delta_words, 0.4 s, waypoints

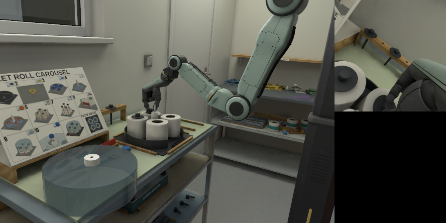R -62 333 1215, 1 100 0, -86 1 52, 5, tips 19 40 149, 21 74 150, 8 54 76, -13 52 67. Base. Camera 1342, 1 27 96, 100 -5 0

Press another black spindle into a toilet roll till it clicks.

R up 3 near 1 tipaway 0 close 5t501505498i501495498m500500500r500500501 B500500500
